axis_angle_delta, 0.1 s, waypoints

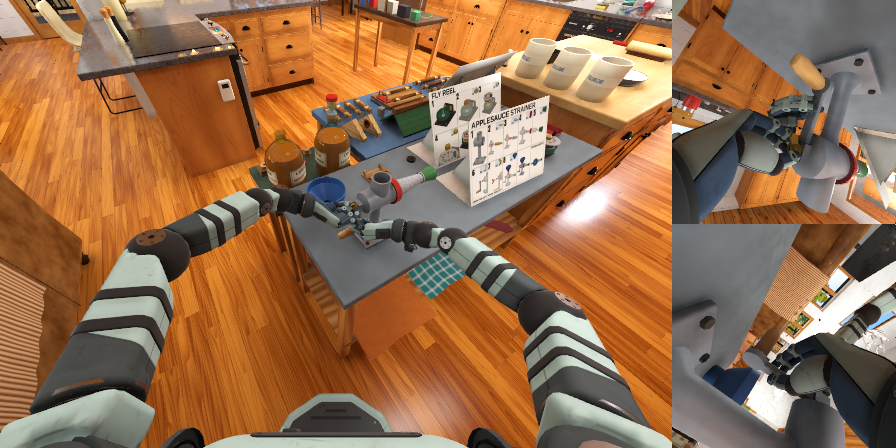R 623 -68 101, 82 50 -27, -51 86 3, 4, tips 13 31 105, 20 46 105, 6 48 105, -8 37 47. L 614 -48 171, 52 -86 0, 74 44 50, 6, tips 13 -29 104, 21 -49 105, 4 -47 105, -8 -34 51. Base. Head 0 50. Camera 133 -1 677, 64 0 -77, 0 -100 0

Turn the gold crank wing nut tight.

right position: 0.0 0.0 0.0; rotation: -0.84 -0.55 0.05 1.0; gripper: 0.0; thumb: 0.2 1.9 -0.7; index: -0.3 -1.2 -0.5; middle: 0.0 -0.5 -0.2; ring: 0.0 0.0 0.0
left position: 0.0 0.0 -0.2; rotation: 0.54 -0.84 0.00 7.9; gripper: 0.0; thumb: 0.3 -2.3 -1.0; index: -0.3 1.2 -0.5; middle: 0.0 1.1 -0.6; ring: 0.0 0.0 0.0
base: 0.0 0.0 0.0
